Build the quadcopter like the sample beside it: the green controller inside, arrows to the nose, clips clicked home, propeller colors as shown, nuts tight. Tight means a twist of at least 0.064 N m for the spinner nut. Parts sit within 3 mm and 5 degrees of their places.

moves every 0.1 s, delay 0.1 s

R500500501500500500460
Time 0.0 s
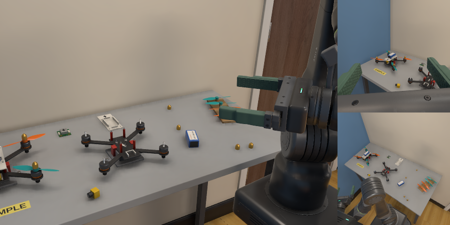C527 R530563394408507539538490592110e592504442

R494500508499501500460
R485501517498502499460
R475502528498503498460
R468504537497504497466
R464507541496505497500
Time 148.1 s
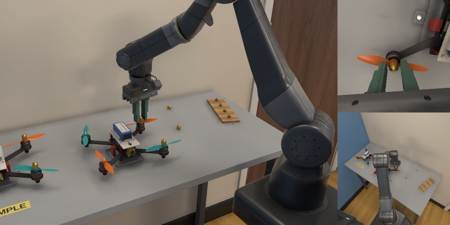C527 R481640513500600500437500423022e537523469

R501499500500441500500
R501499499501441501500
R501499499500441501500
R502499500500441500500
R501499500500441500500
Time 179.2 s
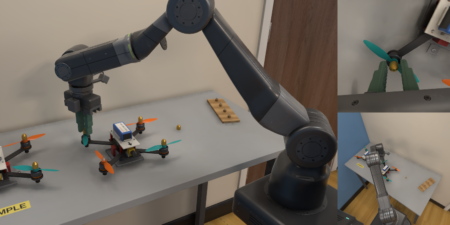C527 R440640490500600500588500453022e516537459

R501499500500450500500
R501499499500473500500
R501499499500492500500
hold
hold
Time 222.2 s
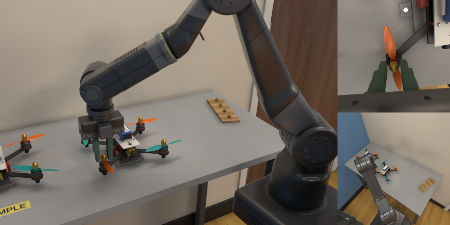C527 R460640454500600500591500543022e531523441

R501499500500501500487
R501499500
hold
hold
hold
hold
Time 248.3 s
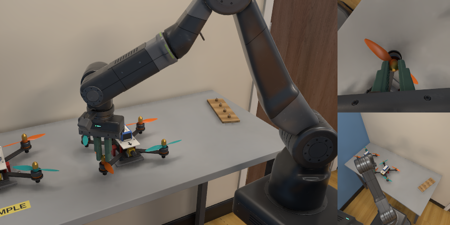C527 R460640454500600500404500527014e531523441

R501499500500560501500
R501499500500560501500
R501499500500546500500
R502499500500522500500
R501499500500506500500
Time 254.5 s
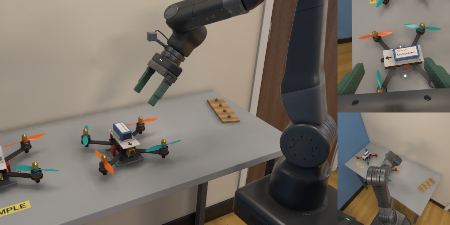C527 R487606487442574467455504589100e575506454

R524493529495495516500
R520497523496496511500
R516500516498497506500
R508501508499499503500
hold
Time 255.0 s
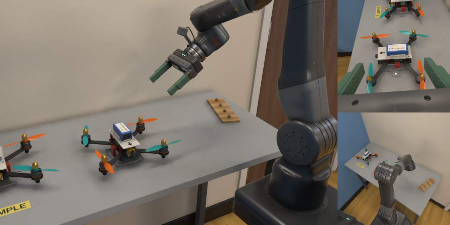C527 R497604501430557458448500585100e575507465

hold
hold
hold
hold
hold
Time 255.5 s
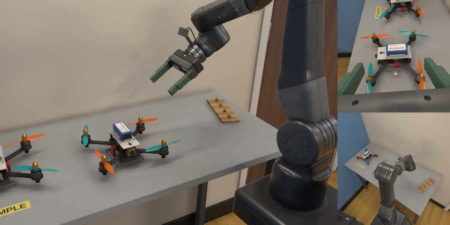C527 R497604501430557457448500585100e575508466

R500500499
hold
hold
hold
hold
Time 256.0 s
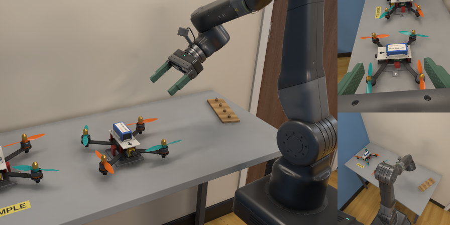C527 R497604500430557457448500585100e575508466

done
